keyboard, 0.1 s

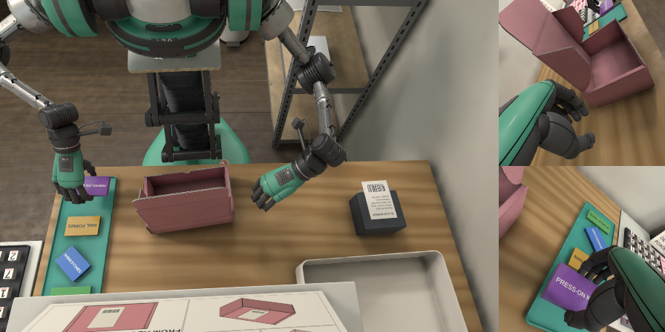R -398 839 327, 0 100 3, -1 3 -100, 53, tips 14 10 124, 21 77 125, 4 78 125, -12 79 122, -27 75 109. L 88 794 298, -10 99 -5, 92 11 38, 25, tips 15 -26 124, 21 -67 125, 4 -66 125, -13 -67 122, -28 -69 109. Base. Camera 1696, 5 90 43, 100 -5 0

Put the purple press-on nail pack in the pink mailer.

R> d22 r10 w3 i1 e1 x15
